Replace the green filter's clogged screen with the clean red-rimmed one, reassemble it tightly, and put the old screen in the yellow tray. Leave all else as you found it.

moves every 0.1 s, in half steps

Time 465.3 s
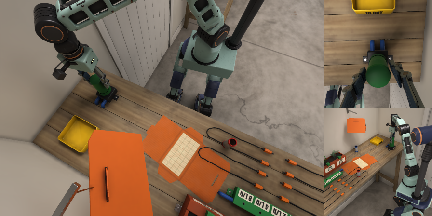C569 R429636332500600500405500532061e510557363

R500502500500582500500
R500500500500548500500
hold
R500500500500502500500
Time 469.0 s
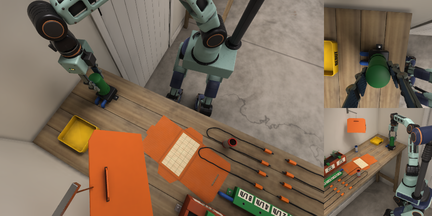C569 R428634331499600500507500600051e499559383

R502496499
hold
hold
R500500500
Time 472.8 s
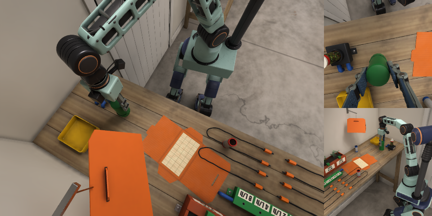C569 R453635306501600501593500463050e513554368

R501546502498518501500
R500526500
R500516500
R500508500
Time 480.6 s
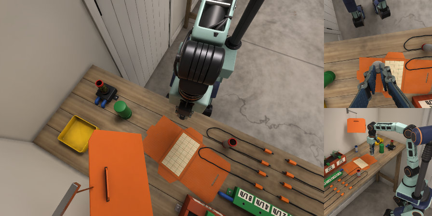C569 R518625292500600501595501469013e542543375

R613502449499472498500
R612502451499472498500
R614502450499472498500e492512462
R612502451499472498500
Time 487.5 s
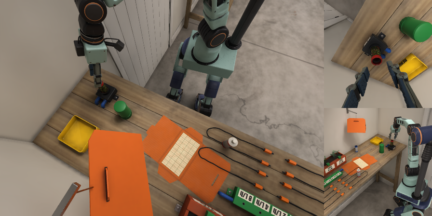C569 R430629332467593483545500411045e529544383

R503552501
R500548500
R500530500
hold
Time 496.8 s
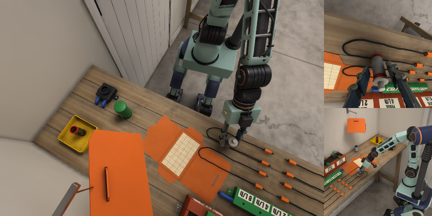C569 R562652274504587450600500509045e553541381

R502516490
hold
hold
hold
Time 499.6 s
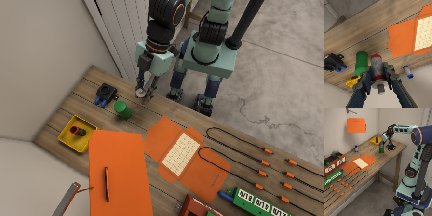C569 R476623311469587461577499436029e552541405

R379500553501532502500
R379500553501532502500
R379502553499532503500
R379502553499532503500
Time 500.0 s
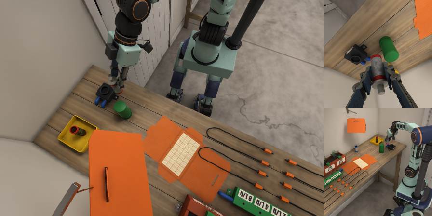C569 R450624323461587470559499420029e548541394

R383504551501530502500
R403526543502526504500
R425550534502520504500
R458558519499512503500
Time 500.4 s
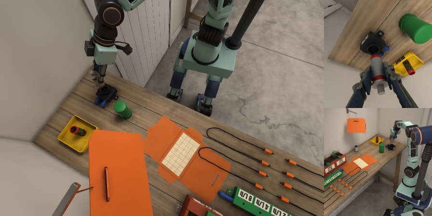C569 R430631332456587478544500410029e540542380

R487550505
R500530500
hold
hold
hold
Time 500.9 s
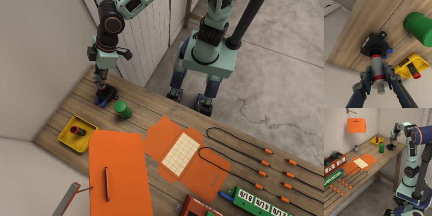C569 R430636332455587478544500410029e537543377

hold
R501514497
R501528497
R500530500
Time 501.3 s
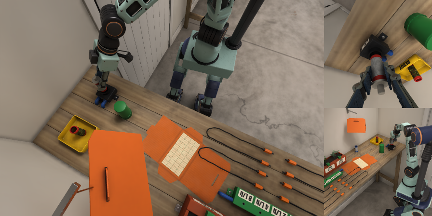C569 R430640332455587478544500410029e536544376

R500524500
R500520500
R500518500
R500518500
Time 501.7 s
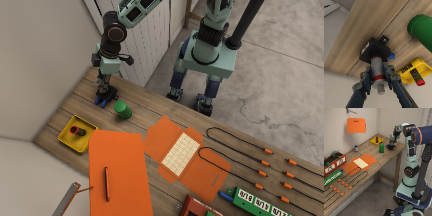C569 R430644332455587478544500410029e535544374

R500516500
hold
R502506499502500499500
hold
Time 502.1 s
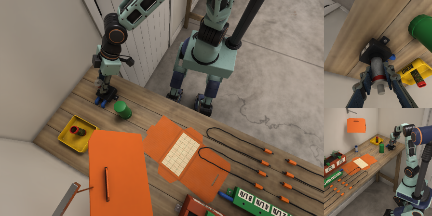C569 R430645332455586478544500410029e534544373

hold
R501506502499500498520
hold
R500504500502500499500
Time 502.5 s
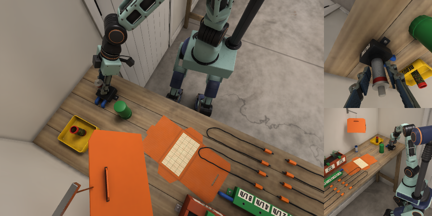C569 R430646332455587478544500410047e534545373

hold
R502496499
R509478504
R518456509498500501530
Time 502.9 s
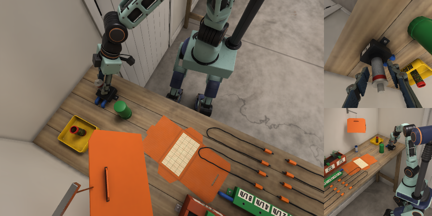C569 R431644332455587479544500410050e535544374

R521422510
R516402505502496499500
R520412490505484493500
R524440472509468486500
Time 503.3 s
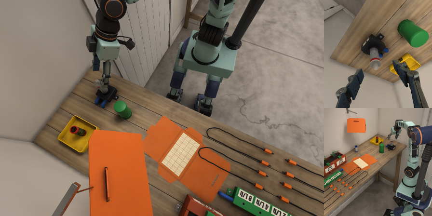C569 R435626333458588477549500413080e542542383

R532474452517446480500
R540500439521430476500
R544512432527426477500
R544512432530426480500
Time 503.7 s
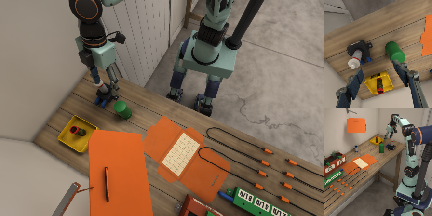C569 R445623319487597480587501451080e534545372

R545512434531426486500
R540512439530430489500
R533508451526442493500
R523508466517462498500
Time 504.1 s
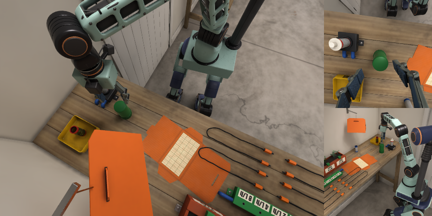C569 R452625307500600498600500497080e526552358

R511502483509480500500
R502500495
hold
hold
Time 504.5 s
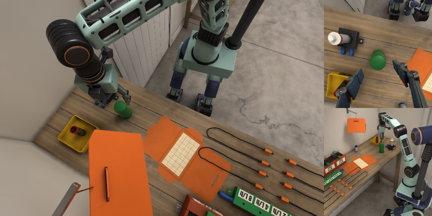C569 R453626306500600501600500502080e525553355

R501520502498500501486
R499544503e505502493
R499568503
R500582500
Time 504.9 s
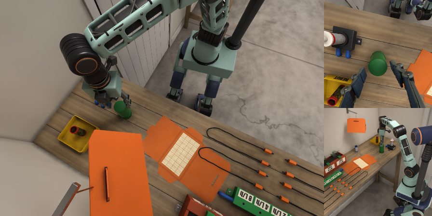C569 R453637306500600500600500502066e526554354

R498572501
R500554500
R500528500
R500508500500500500500
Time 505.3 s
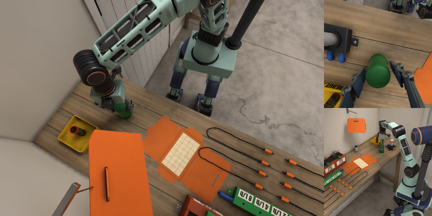C569 R453646306500600500600500502066e525555352

hold
hold
R500500500500500500476
hold
hold
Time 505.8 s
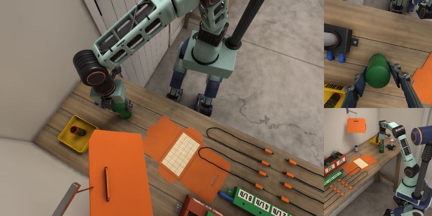C569 R453646306500600500600500502051e525555352

hold
hold
hold
R500496500
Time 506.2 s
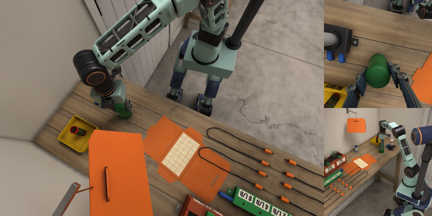C569 R453646306500600500600500502051e525555352

R500482500500490500500
R500462500500478500500
R500430500500462500500
R500402500500446500500
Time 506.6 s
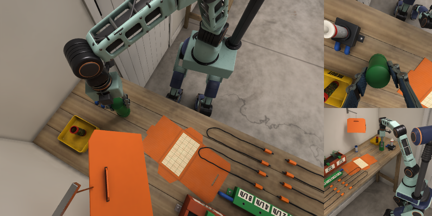C569 R453635306500600500597500524051e525554355

R500388500500438500500
R496392505502436499500
R484410517502432499500
R466432535500430500500
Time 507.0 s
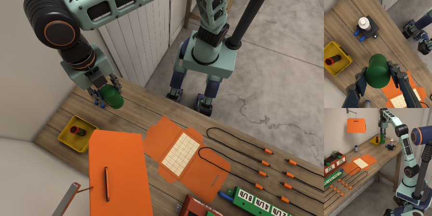C569 R451613309500600500573500568051e523553358

R444464558500430500500
R428490575500430500500
R421504579500432500500
R425506577501436502500
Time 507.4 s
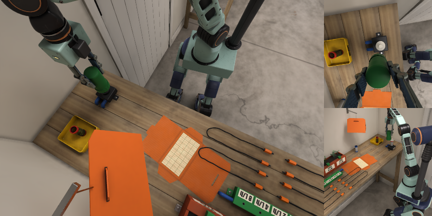C569 R435610325501600500529500596051e513555363

R444504558501452502500
R465502536501470502500
R485502514501484502500
R496502505
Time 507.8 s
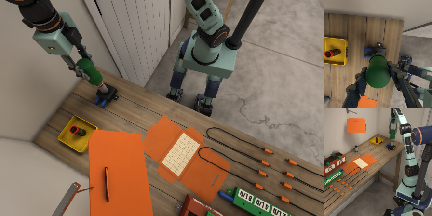C569 R429611332501600500509500600051e508558365

hold
hold
R500518500
R500542500
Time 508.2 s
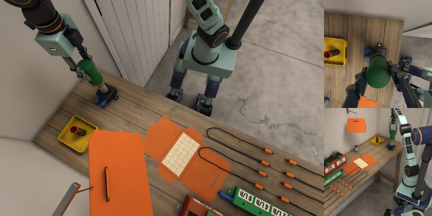C569 R429614332500600500509500600051e508557365

R499562498
R499572498
R500574500e507498492
R501564502
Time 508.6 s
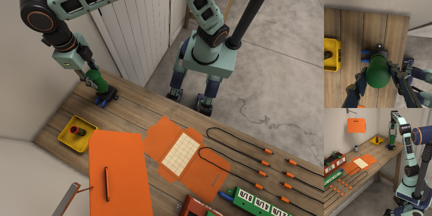C569 R429630332500600500509500600051e509557365

R500544500
R500526500
R500518500
R500514500
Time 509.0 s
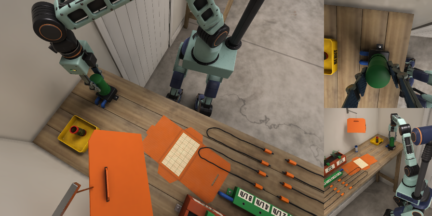C569 R429635332500600500509500600051e509557364

hold
hold
R500508500500528500500
R500508500500558500500
R500508500500586500500
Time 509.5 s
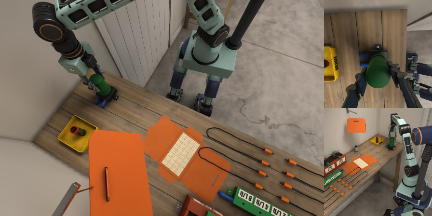C569 R429635332500600500530500595051e510557363

R500506500499606498500
R500506500499616498500
R500506500500616500500
R499506498500618500500
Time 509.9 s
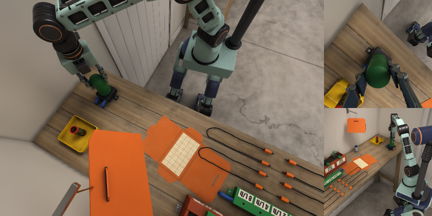C569 R429635332500600500586500552051e511558360

R499506498498618501500e510506475
R499506498498618501500
R499506498500616500500
R499504498500618500500
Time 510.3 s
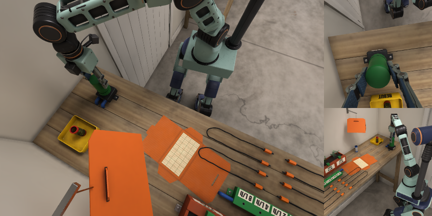C569 R429636332500600500594500467051e513559355

R499504498498616501500
R499504498497618499500e506512472
R497504499497618499500
R497504499497618499500
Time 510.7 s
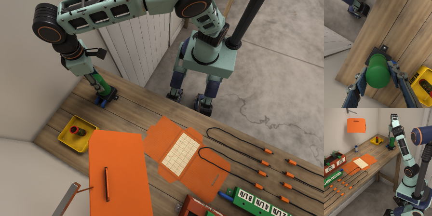C569 R429636332500600500524500403051e514561349

R497504499498616501500
R497502499498618501500
R497502499498618501500e506516472
R498502501498618501500
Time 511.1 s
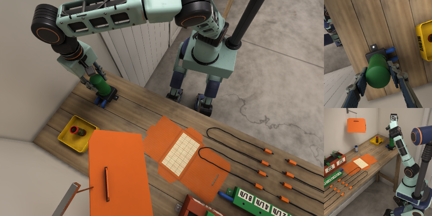C569 R429636331501600501440501420051e515565344

R498502501496616502500
R498502501499616503500e508518471
R500502500499616503500
R500502500499618503500
